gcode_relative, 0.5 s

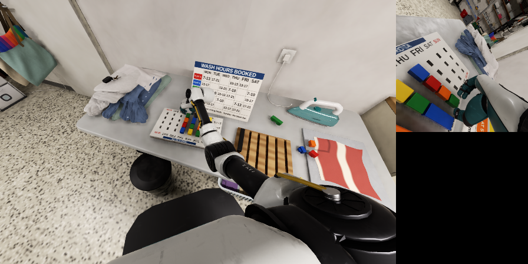R 659 -150 812, 24 -14 -96, 54 84 1, 28, tips 15 25 124, 24 68 125, 6 68 126, -10 43 56, -22 41 51. Base. Head -17 52. Camera 88 -25 1419, 55 -18 -81, -30 -95 1

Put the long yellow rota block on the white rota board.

G91 G1 X-51.3 Y-33.1 Z12.5 A1.2 B1.7 C-19.8 S29.8
M100 (ring) 0.2 -3.0 7.1
M100 (little) 0.6 -1.3 5.5
